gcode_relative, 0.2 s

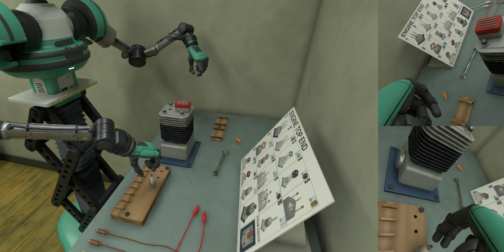R 456 -193 110, 1 2 -100, 51 86 3, 26, tips 15 27 125, 24 67 125, 7 68 126, -10 40 66, -21 39 60. L 491 310 278, -1 2 -100, -77 64 2, 10, tips 18 -29 106, 17 -64 108, 7 -44 74, -10 -40 66, -21 -39 59. Base. Camera 747 -676 582, -25 83 -49, 96 28 -1

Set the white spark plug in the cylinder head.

T1 G91 G1 X-0.5 Y-2.5 Z-3.2 A-0.4 B-0.1 C1.1 S26.1
T2 G91 G1 X0.0 Y0.0 Z0.0 A0.0 B0.0 C0.0 S10.0
